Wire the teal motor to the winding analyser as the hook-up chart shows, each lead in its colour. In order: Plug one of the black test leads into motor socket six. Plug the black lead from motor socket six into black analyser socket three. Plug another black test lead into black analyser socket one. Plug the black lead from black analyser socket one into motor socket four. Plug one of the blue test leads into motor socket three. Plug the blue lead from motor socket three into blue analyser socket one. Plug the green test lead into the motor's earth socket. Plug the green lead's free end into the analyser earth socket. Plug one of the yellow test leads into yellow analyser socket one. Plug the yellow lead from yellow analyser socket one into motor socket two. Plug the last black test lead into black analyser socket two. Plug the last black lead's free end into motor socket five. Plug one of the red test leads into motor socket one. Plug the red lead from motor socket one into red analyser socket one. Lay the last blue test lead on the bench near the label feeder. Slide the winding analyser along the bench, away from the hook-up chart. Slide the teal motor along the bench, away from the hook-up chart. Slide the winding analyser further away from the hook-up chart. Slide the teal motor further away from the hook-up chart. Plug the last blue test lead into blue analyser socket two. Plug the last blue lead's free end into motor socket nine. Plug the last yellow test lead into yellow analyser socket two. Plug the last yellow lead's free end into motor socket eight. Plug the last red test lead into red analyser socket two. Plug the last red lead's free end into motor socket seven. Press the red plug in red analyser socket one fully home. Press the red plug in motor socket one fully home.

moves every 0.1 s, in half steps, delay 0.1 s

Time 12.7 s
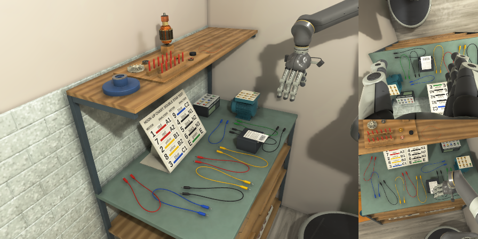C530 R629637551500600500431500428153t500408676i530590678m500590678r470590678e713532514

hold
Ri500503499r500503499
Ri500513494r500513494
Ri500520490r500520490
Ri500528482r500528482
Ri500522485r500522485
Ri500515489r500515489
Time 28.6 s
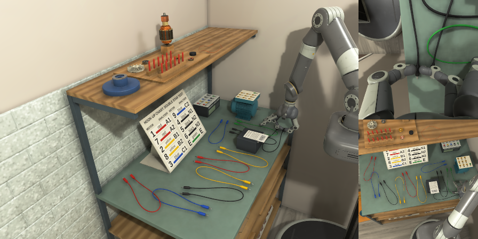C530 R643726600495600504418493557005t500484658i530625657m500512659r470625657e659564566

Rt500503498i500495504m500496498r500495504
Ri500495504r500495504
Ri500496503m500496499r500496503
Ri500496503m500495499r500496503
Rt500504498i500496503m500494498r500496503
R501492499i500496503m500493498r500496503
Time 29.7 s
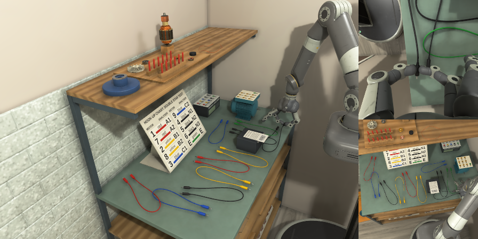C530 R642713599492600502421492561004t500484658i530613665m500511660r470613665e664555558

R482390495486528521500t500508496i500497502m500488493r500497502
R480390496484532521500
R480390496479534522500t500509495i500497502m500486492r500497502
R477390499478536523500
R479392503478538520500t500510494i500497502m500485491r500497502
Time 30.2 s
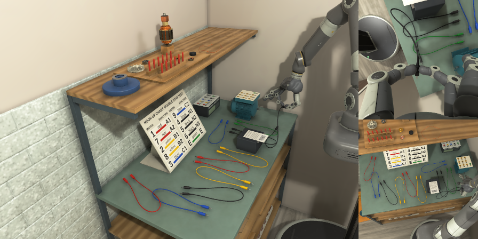C530 R636679598471596494446489583004t500484658i530610668m500511660r470610668e676540536

R481390506477540516500
R481390509474542513500t500511494i500497502m500483490r500497502
R483390511476544509500
R484390512477546505500t500512493i500497502m500482489r500497502
R483388511479548503500
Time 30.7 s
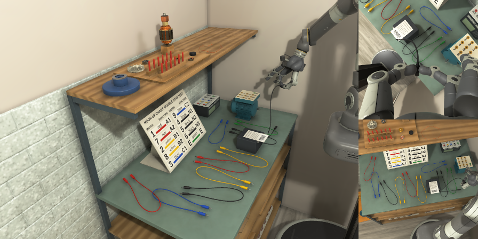C530 R631652599458590490479501598004t500484658i530607670m500511660r470607670e676536525

R486388508480550499500t500513492i500497502m500481487r500497502
R487388507483552494500
R487390501485552489500t500514492i500497501m500479486r500497501
R488392492488554487500
R488394484494556484500t500515491i500497501m500478485r500497501
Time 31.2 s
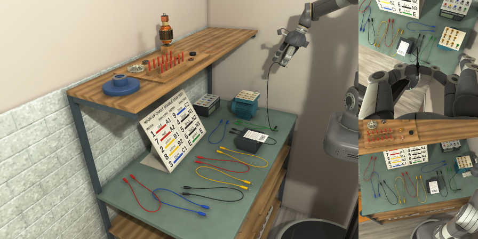C530 R627618601459591497534518592004t500484659i530602673m500511660r470602673e674532507

R490396474498556483500
R490396466501556483500t500515490i500498502m500477484r500498502
R489396461504554483500t500516490i500497502m500476483r500497502e491502435
R492400461505550482500
R492404464506544483500t500516489i500497501m500475482r500497501
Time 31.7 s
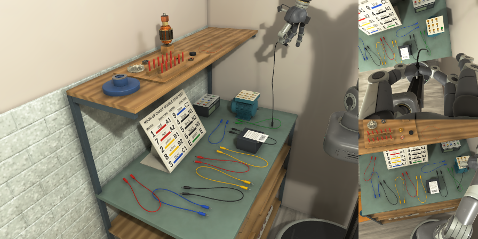C530 R625589593478596516579509561004t500484659i530599674m500511660r470599674e673532488

R491416473506530489500
R494436484505512493500t500517489i500498501m500474481r500498501
R496460493
R499484501
hold
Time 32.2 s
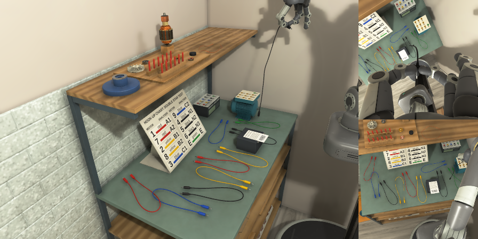C530 R624571588488597523589500545004t500484659i530596676m500511660r470596676e673532486

R500500500500500500500
hold
hold
hold
hold
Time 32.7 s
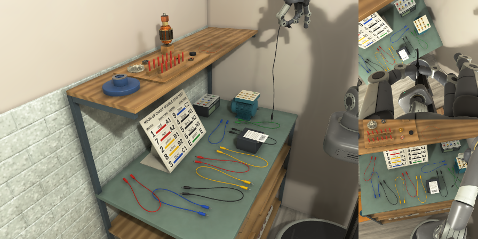C530 R624571588488597523589500546004t500484659i530596676m500511660r470596676e673532486

hold
R500500500
hold
hold
hold
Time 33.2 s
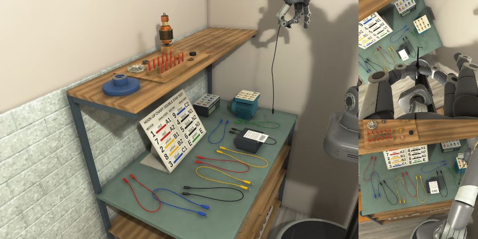C530 R624571588488597523589500546004t500484659i530596676m500511660r470596676e673532486

hold
hold
hold
R500528500
R500560500
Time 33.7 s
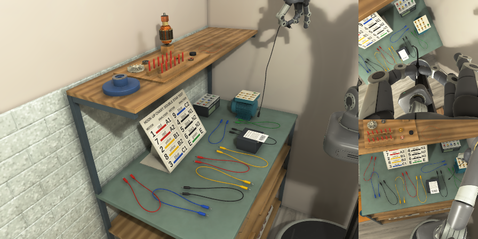C530 R624571588488597523589500546004t500484659i530596676m500511660r470596676e673532486

R500578500
R500582500
R501568499
R501546499
R501534499
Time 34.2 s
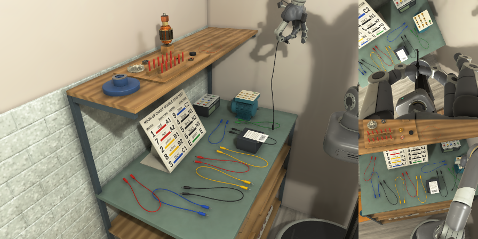C530 R624592588488597523589500546004t500484659i530596676m500511660r470596676e673533483

R500530500
R501528501
R500528500
R500530500e493500495
R500532500
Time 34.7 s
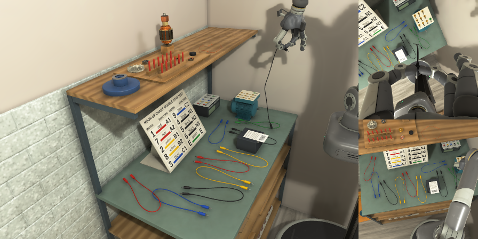C530 R624600588488597523589500546004t500484659i530596676m500511660r470596676e673533482

R500538500
R500546500
R500554503
R495560510
R486574526503498500500
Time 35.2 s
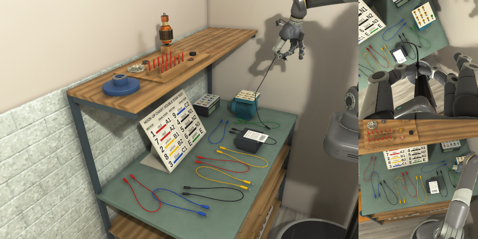C530 R624613588488597523589500546004t500484659i530596676m500511660r470596676e672533485

R480586546504496502500
R472580564511496506500
R467568574518496508500
R464556579524494511500
R463548583528492512500
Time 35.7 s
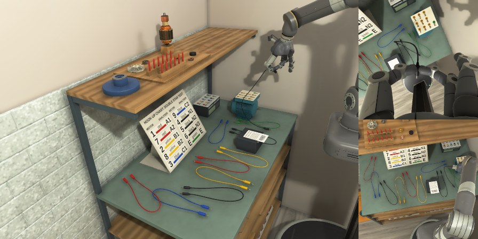C530 R616634604484594531587499549004t500484659i530596676m500511660r470596676e672532505

R465542586529494514500
R470538585532494517500
R474532581533494518500
R478528574533496518500
R483524567533498521500
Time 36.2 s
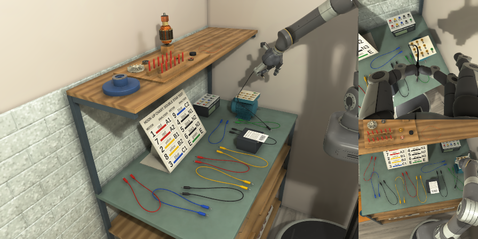C530 R607645628469579552584497554004t500484659i530596676m500511660r470596676e670536522

R486522562533498521500
R490518558533500521500
R491516552532502520500e477522551
R495514548532502520500e476526554
R494514544532504520500e482532560
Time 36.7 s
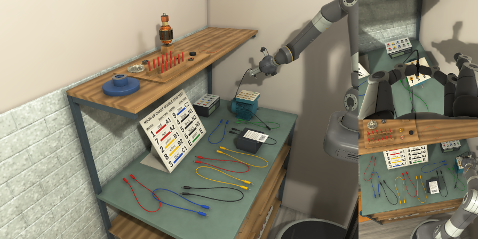C530 R603650644456554571584498554004t500484659i530596676m500511660r470596676e666541537

R496516539530506521500e484538569
R497516538532506520500
R494524535532506520500
R494534532530506518500
R495548529526506517500
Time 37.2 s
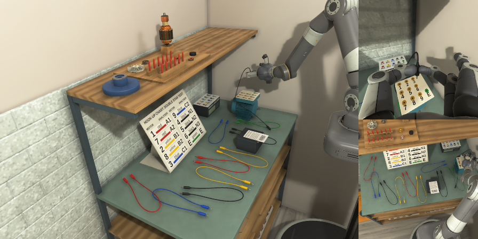C530 R601655655452524585587499549004t500484659i530596676m500511660r470596676e662555558

R495560524522506515500
R496560517517506509500
R497548511510504505500
R497526506
R499508501501500501500
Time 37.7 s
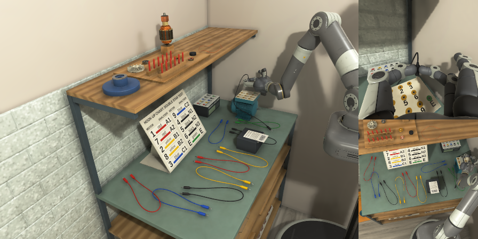C530 R600669660455508589589500545004t500484659i530596676m500511660r470596676e660572574

hold
hold
hold
Ri500503499m500474480r500503499
Ri500516491r500516491
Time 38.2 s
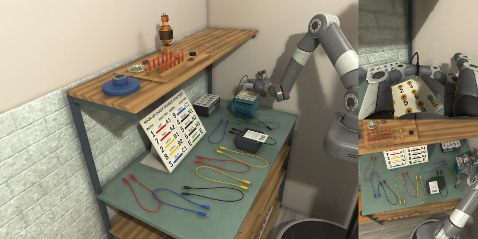C530 R600669660455507589589500546004t500484659i530596676m500511660r470596676e660573574

hold
Ri500515490r500515490
Ri500515489r500515489
Ri500514490r500514490
hold
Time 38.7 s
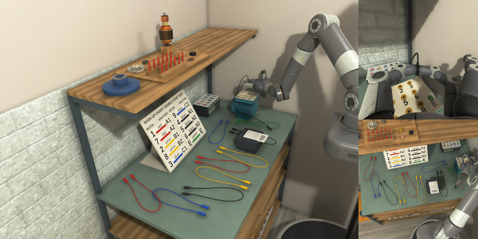C530 R600669660455507589589500546004t500484659i530618663m500511660r470618663e660573574

Ri500506495r500506495
hold
hold
hold
hold
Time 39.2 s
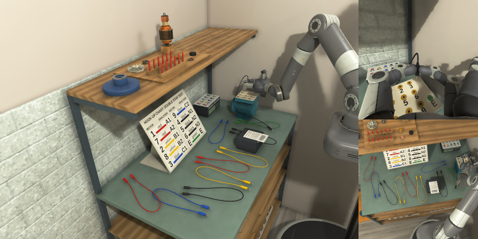C530 R600669660455507589589500546004t500484659i530626656m500511660r470626656e660573574

hold
hold
hold
hold
hold
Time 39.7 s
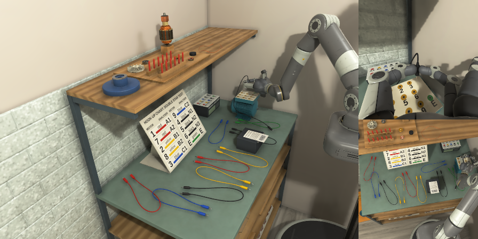C530 R600669660455507589589500546004t500484659i530626656m500511660r470626656e660573574

R499516496
R498532491
R496540493
R496534493
R497520494
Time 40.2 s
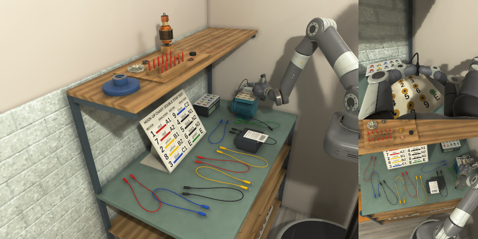C530 R599677658455507589589500546004t500484659i530626656m500511660r470626656e659579578

R500508497
hold
hold
R500498500
hold
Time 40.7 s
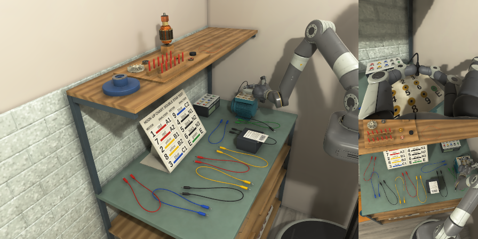C530 R599678658455507589589500546004t500484659i530626656m500511660r470626656e659580578

hold
R502510496
R503520492
R500518497
R498512504
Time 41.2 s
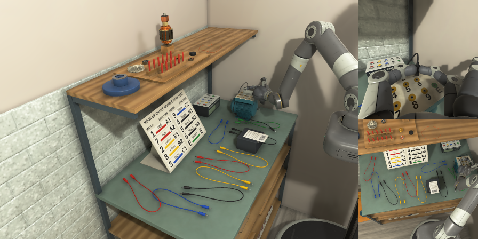C530 R600680657455507589589500546004t500484659i530626656m500511660r470626656e659581579

R497508506
R497508506
R500508500
R505512493
R503514494
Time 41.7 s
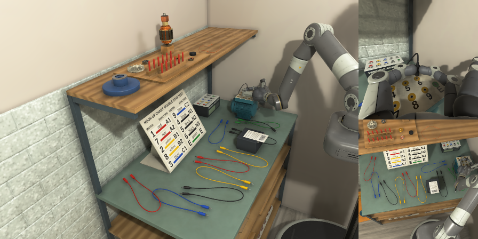C530 R599682658454507589589500546004t500484659i530626656m500511660r470626656e659584581

R502512496
R502510496
R501510499
R500512497
hold
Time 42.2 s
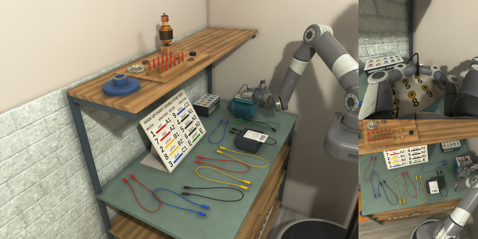C530 R599683658454506589589500546004t500484659i530626656m500511660r470626656e659585581

hold
hold
hold
hold
hold
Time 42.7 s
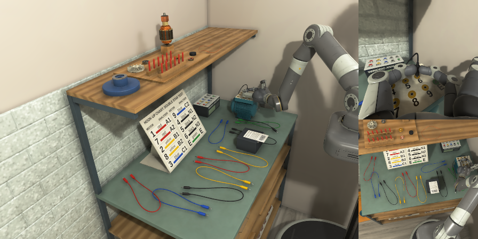C530 R599683658454506589589500546004t500484659i530626656m500511660r470626656e659585581

R499504499t500511494m500483489
R499500499t500502499m500497498
R499498499t500499500m500501500
R500496500t500497500m500503500
R499482501t500495500m500504500
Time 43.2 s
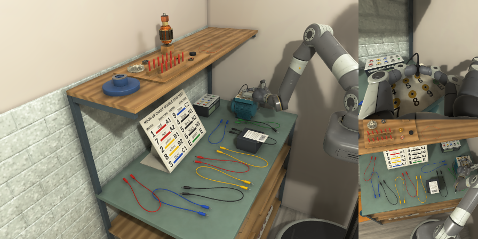C530 R599683657455507589589500546006t500484658i530626656m500513660r470626656e659584581

R501470501t500494500m500505500e496472484
R503476500t500497500i500499500r500499500
Ri500499501r500499501
Rt500501499
hold
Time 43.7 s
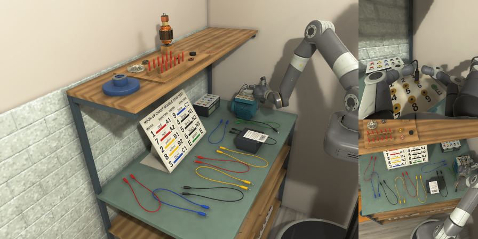C530 R600679658455507589589500546015t500479658i530626656m500517660r470626656e658580578

R499500499
hold
hold
hold
Rt500505500m500495500
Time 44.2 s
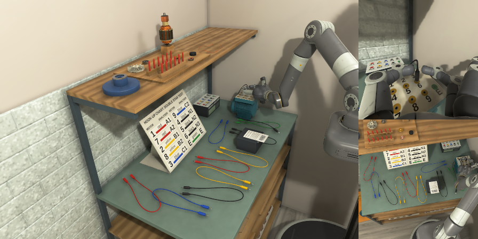C530 R599679658455507589589500546014t500480658i530625657m500517660r470625657e658580578

hold
Rm500495500
Rt500504500m500495500
Rt500503500m500495500
R499500499t500504500m500495500
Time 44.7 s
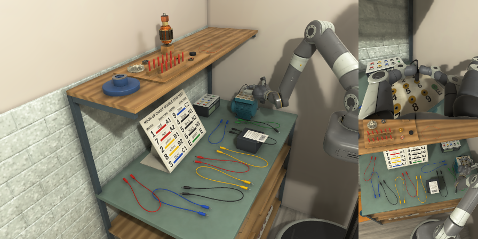C530 R599679658455507589589500546001t500486658i530625657m500510660r470625657e658580578

Rt500504500
Rt500504500
R500504500t500505497i500498501m500491495r500498501
R500510500t500508494i500494505m500484490r500494505
R503518500t500510493i500493506m500482488r500493506
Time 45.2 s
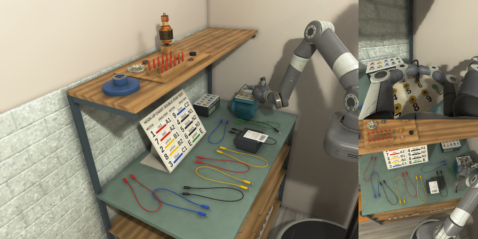C530 R599679657454507589589500546000t500488658i530623658m500508661r470623658e658581579

R504524499t500512492i500492506m500480487r500492506
R503528497t500513491i500492506m500478485r500492506
R503528497t500515490i500492506m500475483r500492506
R503528497t500516488i500492505m500473480r500492505
R503528494i500492505r500492505
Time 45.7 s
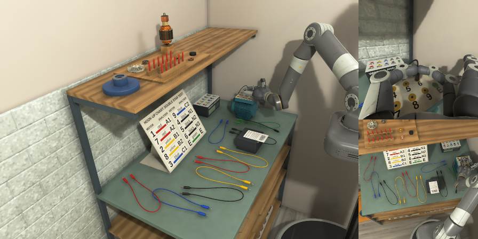C530 R599680657454505589589500546000t500488658i530611668m500508661r470611668e658584580

R503526494t500517488i500492505r500492505
R502520496i500492505r500492505
R500516497i500492504r500492504
hold
R501516499
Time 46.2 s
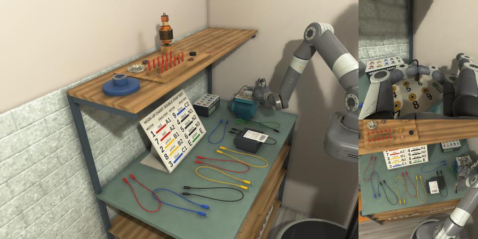C530 R599680657454506589589500546000t500488658i530598675m500508661r470598675e658583580

Ri500496502r500496502
hold
R501512499t500515489i500499500m500475481r500499500
R499504499t500507494i500512494m500487490r500512494
R499498499t500496499i500521487m500503497r500517491
R500498500t500492499i500522486m500510499r500522487
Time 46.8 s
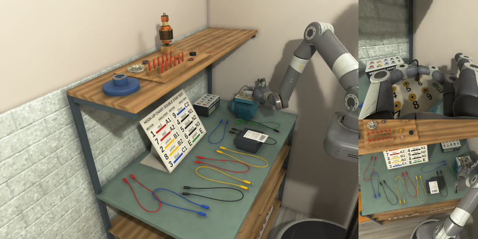C530 R599680657455507589589500546000t500488658i530605671m500508660r470605671e658582579

R500496500t500491501i500516489m500511500r500516489
R501492501t500493501i500511492r500512491
R501490501t500497500i500507495m500503500r500508493
hold
R500498500m500499500
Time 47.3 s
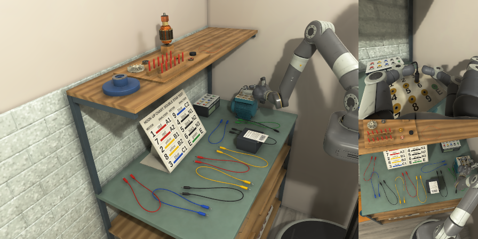C530 R599679658455507589589500546015t500480658i530624658m500518660r470622660e659581579

hold
Rr500503497
R500498500t500497500m500503500
R500496500r500503497
R500496500r500504496
hold
R500498500
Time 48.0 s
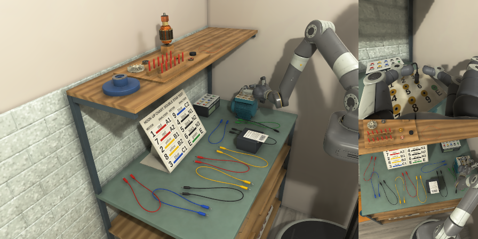C530 R599678658455507589589500546020t500477657i530624658m500520660r470622659e659580578

hold
R502498496
R505498490
R508496482
R512494472
R520492463
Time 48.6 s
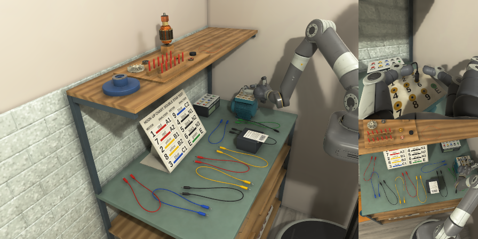C530 R600677655454507589589500546020t500477657i530624658m500520660r470622659e659579578

R525488456
R525486453499498499500
R522488456492498494500
R523492460484496488500
R527504462475494482500
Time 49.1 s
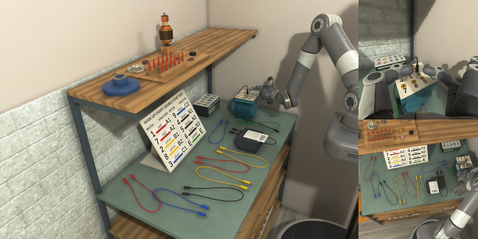C530 R607674643454513588588499547020t500477657i530624658m500520660r470622659e663568571

R531518463470492476500
R528526463467490473500
R527532464467492473500
R526536466467492473500
R526536466467492473500
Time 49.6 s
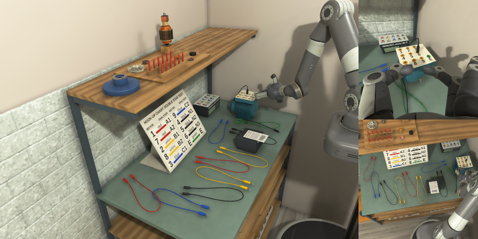C530 R615681632454546576584494554020t500477657i530624658m500521660r470622659e664554557

R526536466469492472500
R526536463467492470500
R526538463466494472500
R524538461466496472500
R523538460466496472500
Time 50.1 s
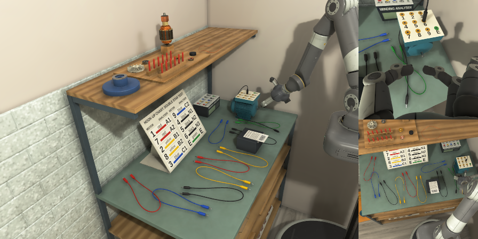C530 R623693621466577554578490562020t500477657i530624658m500521660r470622659e663548549

R520536460466498472500
R522534458466500472500
R519534458466500472500
R517532457464500473500
R516532455464502476500
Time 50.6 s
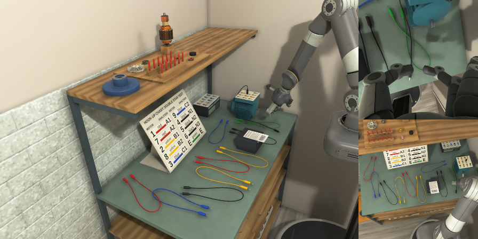C530 R629703609488596526574491567020t500477657i530624658m500521660r470622659e657550549

R515536457466502477500e479528530
R507540464472502482500e480534535
R502544476485500489500
R500538489
hold
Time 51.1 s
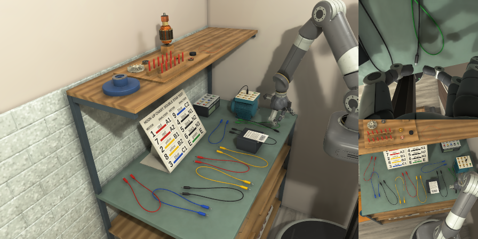C530 R633713599504600504574495568020t500477657i530624658m500521660r470622659e652557557

R500504500
hold
R500500500
R499510501500502500500
R497530506500508500500
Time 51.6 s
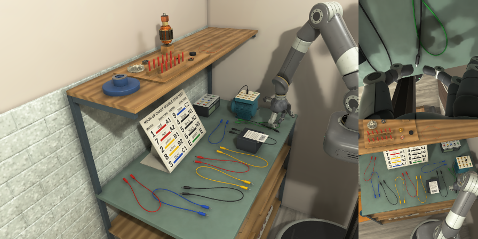C530 R632715599504600504574494568020t500477657i530624658m500521660r470622659e651558557

R495544510500510500500
R495544507500506500500
R497536503500504500500
R499526501
R501518501
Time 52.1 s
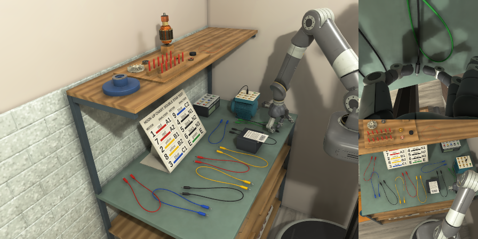C530 R632726601504600503578495563020t500477657i530624658m500521660r470622659e646566564

R501508501
Rt500500501
hold
hold
Rt500505501m500495500r500503497
hold
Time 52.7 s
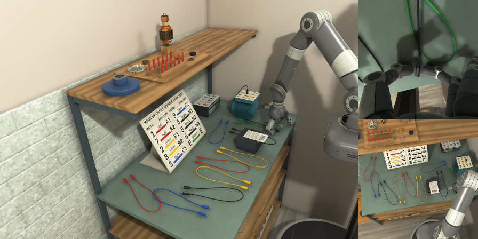C530 R631727601504600503578495563020t500477657i530624658m500520660r470622659e646567564

Rm500495500
Rt500503501m500495500r500503497
Rt500502501m500495500
Rt500503501m500495500
Rt500500499m500497498
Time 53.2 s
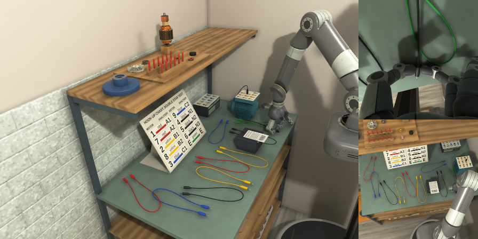C530 R631727601504600503578495563008t500483658i530624658m500514660r470621660e646567564

Rt500506496i500498502m500488493r500501499
Rt500512492i500494505m500479485r500498502
Rt500515491i500491507m500476484r500494505
Rt500513492i500491507m500479486r500493505
R499500499t500514493i500492506m500479487r500493505
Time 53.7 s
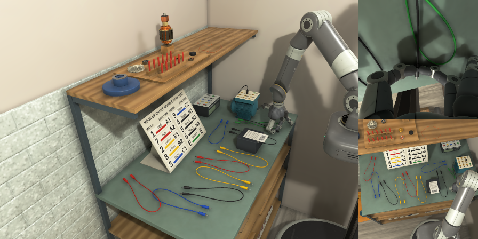C530 R632727601504600503578495563003t500484656i530618663m500511658r470618663e646567564

Ri500492505m500478487r500495504
Ri500492505m500478486r500493505
Ri500492505
R500490500t500514492i500492505r500496502
R499466501i500492505m500477484r500498501
